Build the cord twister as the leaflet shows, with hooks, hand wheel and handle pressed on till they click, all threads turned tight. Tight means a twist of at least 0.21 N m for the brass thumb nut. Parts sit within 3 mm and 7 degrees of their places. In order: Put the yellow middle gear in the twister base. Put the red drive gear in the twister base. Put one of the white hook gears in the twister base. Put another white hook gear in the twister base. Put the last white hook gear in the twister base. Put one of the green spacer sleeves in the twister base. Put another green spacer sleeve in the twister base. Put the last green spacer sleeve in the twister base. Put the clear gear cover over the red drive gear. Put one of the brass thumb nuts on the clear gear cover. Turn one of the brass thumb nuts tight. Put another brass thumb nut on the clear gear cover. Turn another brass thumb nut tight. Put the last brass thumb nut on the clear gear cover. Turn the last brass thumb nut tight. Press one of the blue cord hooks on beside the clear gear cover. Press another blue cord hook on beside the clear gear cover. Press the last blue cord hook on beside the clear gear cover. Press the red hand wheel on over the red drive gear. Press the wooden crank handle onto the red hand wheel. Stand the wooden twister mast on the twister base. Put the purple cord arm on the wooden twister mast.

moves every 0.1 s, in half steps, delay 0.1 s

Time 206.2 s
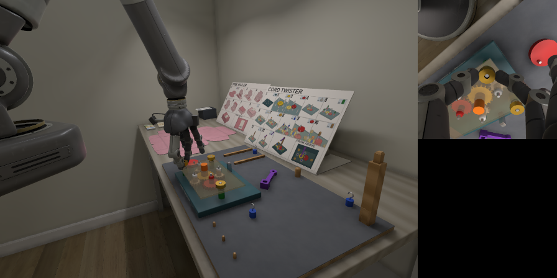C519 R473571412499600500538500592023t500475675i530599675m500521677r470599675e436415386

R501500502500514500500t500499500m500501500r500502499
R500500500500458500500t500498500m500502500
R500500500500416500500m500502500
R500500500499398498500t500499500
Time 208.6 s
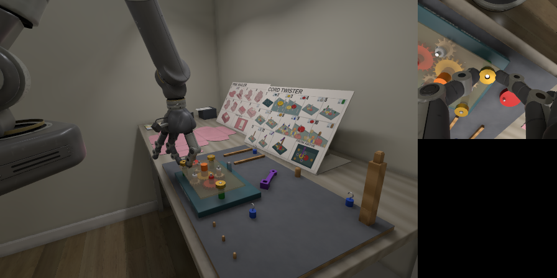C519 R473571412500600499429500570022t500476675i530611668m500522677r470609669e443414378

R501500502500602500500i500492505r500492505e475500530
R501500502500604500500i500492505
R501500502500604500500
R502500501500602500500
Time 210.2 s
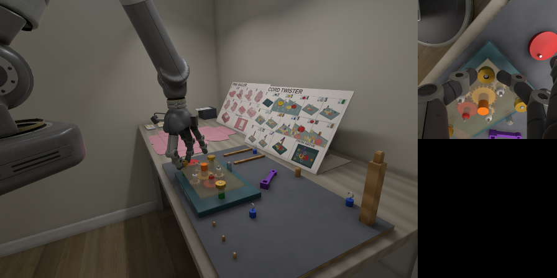C519 R473571412500600500533500594029t500472676i530602674m500525678r470601674e435415388

R500500500500396500500i500502498r500503499
R500500500500396500500i500512492m500501500r500513492
R500500500500396500500t500499500i500515490r500516489
R498500499500398500500i500516489r500514490
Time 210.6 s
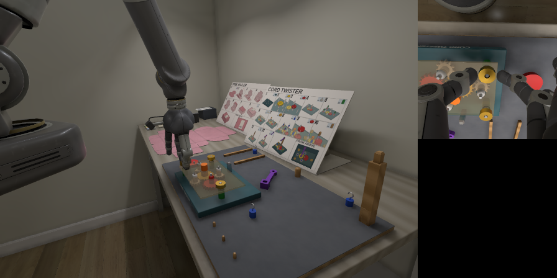C519 R473571412500600500455500589030t500472676i530608669m500525678r470608670e440414382

R498500499500398500500i500512491r500512491e517500478
R500500500500396500500i500508493r500508493
R500500500500396500500r500505496
R499500498500398500500i500502498
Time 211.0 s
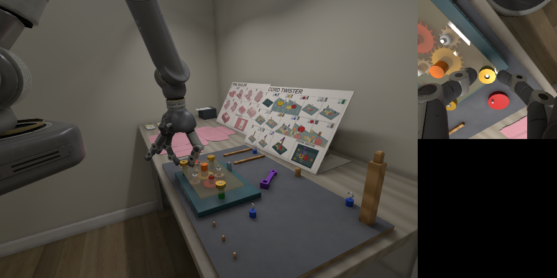C519 R473571412500600500404500529031t500471676i530622659m500526678r470622659e444414377

R499500498500404500500t500504500m500497500r500503497
R500500500500440500500t500505500m500496500
R501500502500480500500t500505500
Rt500502499
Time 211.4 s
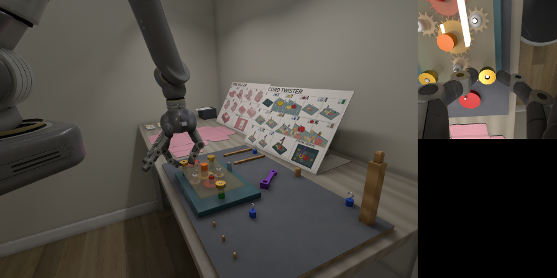C519 R473571412500600500404500473026t500474676i530622660m500524678r470622660e449415372

R500500500500510500500t500505498i500500499m500492497r500501499
R500500500500548500500t500508497i500496503m500487495r500497502
R500500500500586500500t500509497i500493506m500486495r500493505
R501500502500602500500t500509497i500493505r500493505
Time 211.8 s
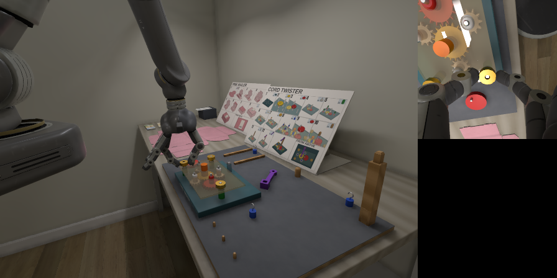C519 R473571412500600500400500497023t500476675i530616664m500522677r470617664e448415373

R501498502500604500500i500495503r500496503
R500498500500604500500i500496503r500499501e474496531
R501500502500604500500i500493504
R501498502500602500500
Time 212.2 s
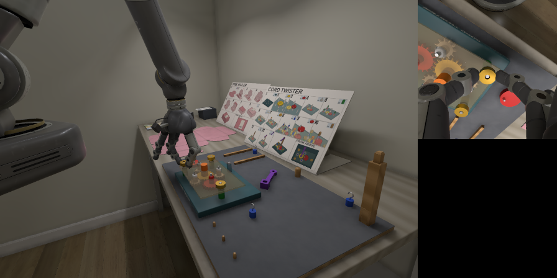C519 R473572412500600500429500570023t500476675i530610669m500522677r470608670e443414379

R502498499500602500500i500496502
R502500501500604500500i500495503r500499500
R502498501500604500500i500494503
R502498499500602500500
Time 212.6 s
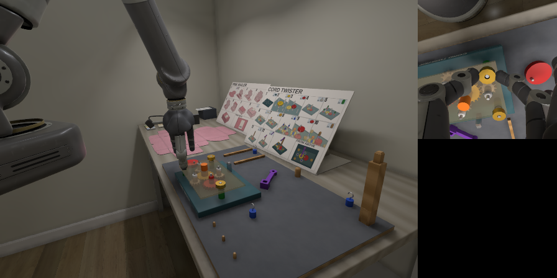C519 R473572412500600500501500600023t500476675i530603673m500522677r470607671e438414384

R502500499500596500500t500507498i500499501m500490497r500498501
R501500502500560500500t500502499i500503499m500497499r500499501
R501498502500514500500t500499500i500503498m500501500r500501500
R500500500500458500500t500498500m500503500r500501500
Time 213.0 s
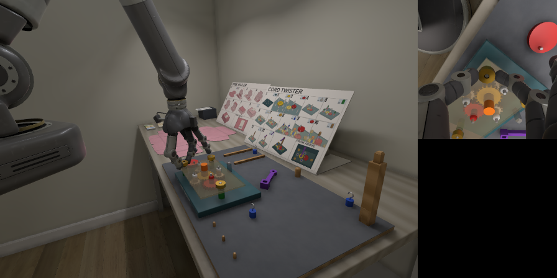C519 R473571412500600500554500584024t500474676i530601674m500521677r470606671e434415389

R498500501500414500500i500501499m500503500
R500500500500396500500
R500500500500394500500
R500500500500396500500
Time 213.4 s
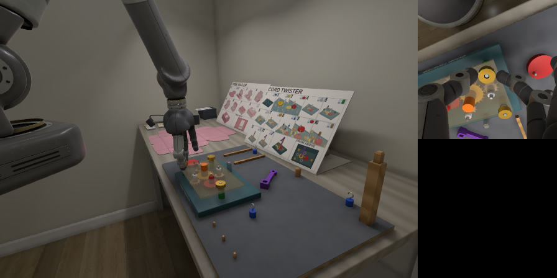C519 R473571412500600500494500600028t500473676i530602673m500524677r470607671e438414385

R498500499500398500500
R498500499500398500500t500499500i500509495m500501500r500505496e515500479
R499500498500396500500i500510494
R500500500500396500500i500513491r500510493
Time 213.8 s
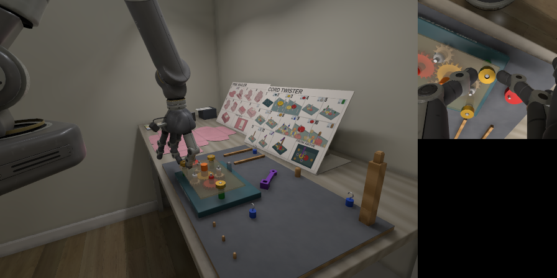C519 R473571412500600500424500565029t500472676i530607670m500525677r470608670e442414379

R500500500500396500500t500499500i500511492m500501501
R499500498500396500500i500510492r500510493
R499500498500404500500t500504500i500508493m500497501r500512490
R500500500500442500500t500505500m500495500
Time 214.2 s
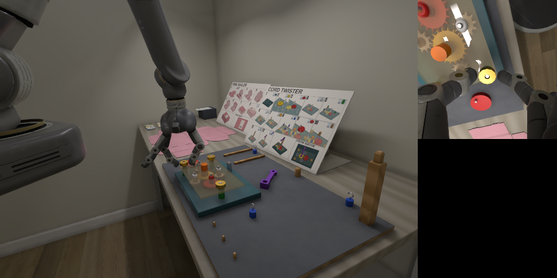C519 R473571412500600500400500490031t500472676i530620661m500526678r470616664e447415374

R500500500500480500500t500501500m500498500
Rt500504499i500503497m500493498r500501499
R500500500500510500500t500507498i500499500m500488496r500495504
R500500500500548500500t500510497i500495504m500485495r500493506
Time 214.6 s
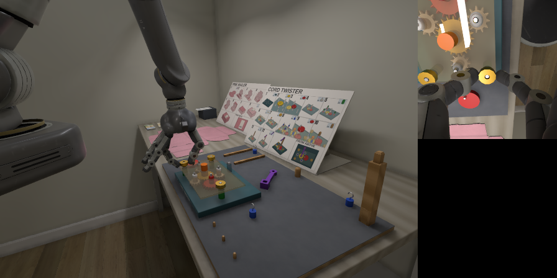C519 R473571412500600500404500474024t500475676i530619662m500522678r470623658e449415372

R501500502500586500500i500494505m500487495r500492506
R501500502500602500500t500510497i500495503m500486495r500492506
R501498502500604500500i500496502r500492506
R501498502500602500500i500497502r500492505
